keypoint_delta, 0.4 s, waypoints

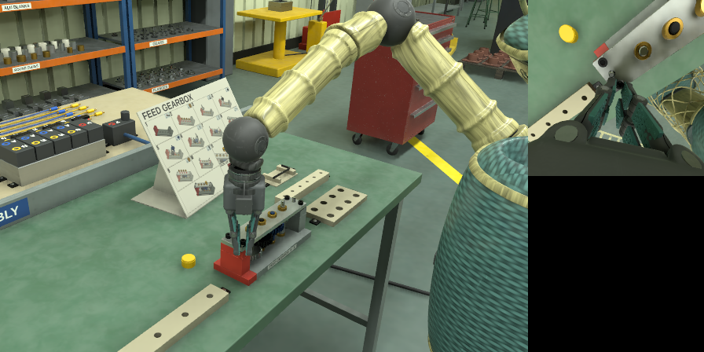R -17 597 915, 1 100 1, 100 -1 2, 12. Base. Camera 1527, 2 44 90, 100 -4 0

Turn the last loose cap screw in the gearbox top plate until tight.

R515500507499500464497500532 B500500500
